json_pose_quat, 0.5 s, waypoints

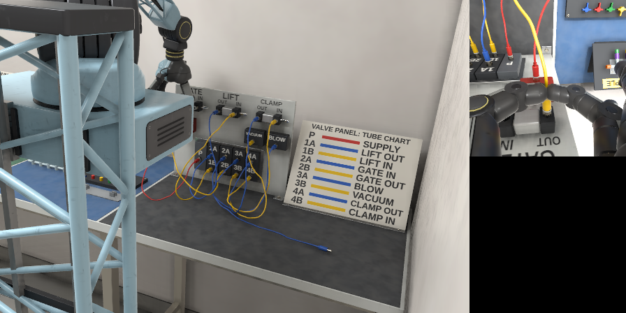R 866 299 1136, 16 9 -98, 6 99 10, 0, tips 0 -12 159, 30 93 177, 0 7 162, -30 94 177. Camera -487 -443 1528, 88 33 -34, 37 -93 6
{"arm": {"position": [0.866, 0.299, 1.136], "rotation": [0.078, 0.034, 0.995, 0.047], "gripper": 0.000, "thumb": [0.000, -0.012, 0.159], "index": [0.030, 0.093, 0.177], "middle": [0.000, 0.007, 0.162], "ring": [-0.030, 0.094, 0.177]}}

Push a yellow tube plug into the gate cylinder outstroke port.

{"arm": {"position": [0.864, 0.299, 1.136], "gripper": 0.021, "thumb": [0.000, -0.023, 0.159], "index": [0.030, 0.123, 0.158], "middle": [0.000, 0.021, 0.160], "ring": [-0.030, 0.123, 0.158]}}
